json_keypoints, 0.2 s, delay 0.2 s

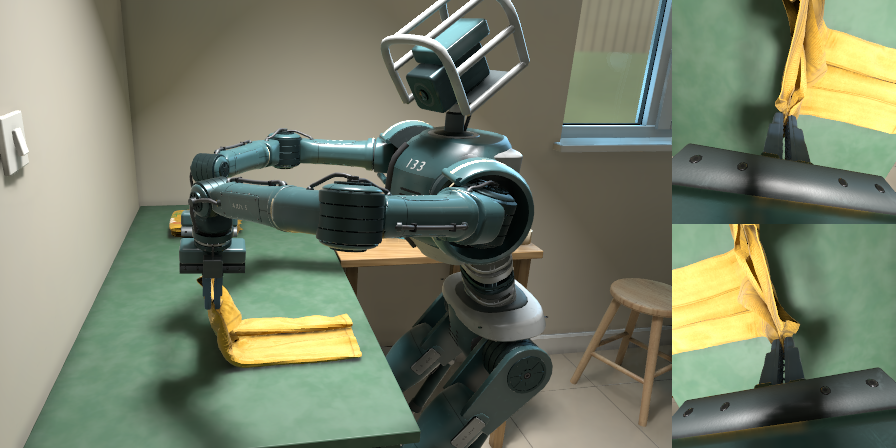R 524 -18 139, 4 17 -98, 100 3 5, 4. L 509 135 142, 6 -14 -99, -100 -5 -5, 5. Base. Camera 436 1079 616, -15 -93 -33, -99 15 3
{"right": {"points": [519.4, -38.1, 257.3, 512.2, -18.3, 138.6, 536.2, -17.7, 139.7]}, "left": {"points": [502.5, 151.6, 260.7, 496.7, 134.8, 141.4, 521.7, 136.0, 142.7]}, "base": [0.0, 0.0, 0.000]}

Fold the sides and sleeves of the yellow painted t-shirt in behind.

{"right": {"points": [467.3, -39.8, 270.7, 455.6, -20.1, 152.3, 479.6, -19.3, 152.5]}, "left": {"points": [447.8, 148.7, 273.4, 438.4, 133.0, 154.2, 463.0, 134.0, 154.6]}, "base": [-0.2, 0.1, 0.000]}
